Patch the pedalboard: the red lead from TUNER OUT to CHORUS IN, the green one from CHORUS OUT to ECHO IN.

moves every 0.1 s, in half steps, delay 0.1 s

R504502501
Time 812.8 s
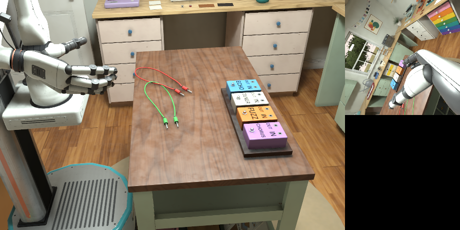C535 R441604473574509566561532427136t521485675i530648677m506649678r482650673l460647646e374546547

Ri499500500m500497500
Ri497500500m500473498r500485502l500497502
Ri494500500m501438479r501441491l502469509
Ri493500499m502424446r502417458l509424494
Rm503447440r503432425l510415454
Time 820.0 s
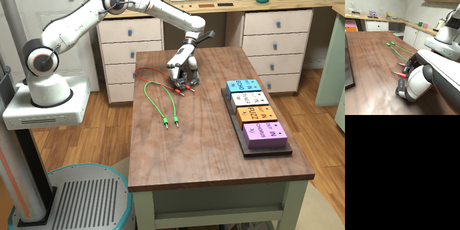C535 R513690570523590463423494437010t525544654i525590656m509562605r486557594l470556584e443592576

R509510507511498492500
R509512503t499497501
R506512501t499497502
Ri499500501
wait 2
R504510499t499503501i500496501
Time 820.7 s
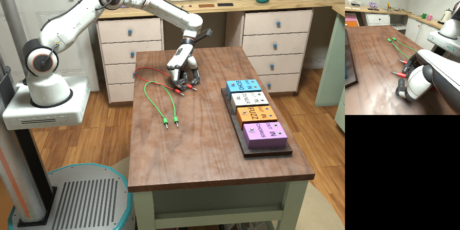C535 R514691571527591468423500436010t525545654i525589656m509562605r486557594l470556584e442589575

R504508499
Rt499504501i500496501
Ri500496500
R504508497t499503500i500495500
hold
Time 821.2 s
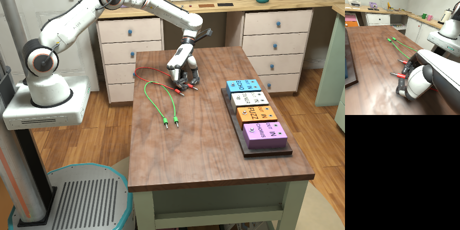C535 R514691572527591468423500436003t525548654i525584656m509562605r486557594l470556584e442589575

Rt499503500i500495500
Rt499499500i500500501
R504506497t500503498i501496498m500500499r500501498l500500499
R504500497t501511495i502490494m500500496r500500496l500500497
R506490497t502518491i503483490m500500495r500500496l501500496
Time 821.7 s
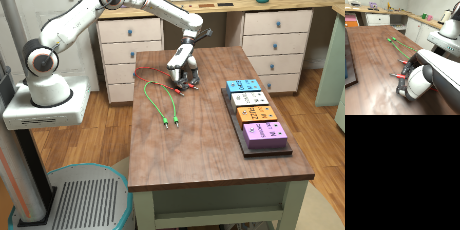C535 R514691571527591468423500436000t525550653i526580656m509562604r486557592l470556583e442589575

R509470494t502515493i503486492m500500495r500500496l501501496
R514452489502502500500t501512496i502489496m500500495r500500496l501501496
R523442480519512495500t501510496i502491496m500500496r500500496l501501497
R529442471535524490500t501512495i502489495m500500496r500501496l500501497
R534446464545532488500t501514493i502486492m500500496r500501496l500501497
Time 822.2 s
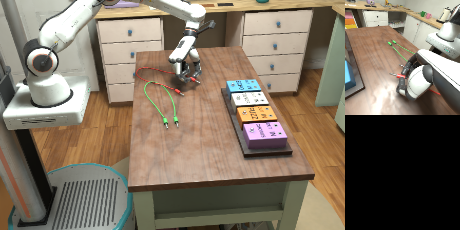C535 R518678568528593477418511444000t525551654i527580656m509562596r486557586l470557577e440581568

R534454464549534490500t501517492i502484491m500500496r499501496l500501497
R536458461549534490500t502519491i503483490m500500496r499501496l500501497
R538462461547534488500t502521489i504481488m500501497l500501497
R544464460549534488500m500502498r500502498l500501498
R543468458549534488500t503522489i504479488m500502498r500502499
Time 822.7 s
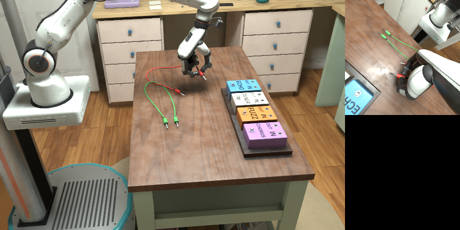C535 R527666560537593508409538484000t525551654i527579656m509563590r486559580l469559573e438573550

R545470456547534488500r500502499
R549470455546536486500
R557470452546536486500
R560472447547536488500
R564476446545534488500
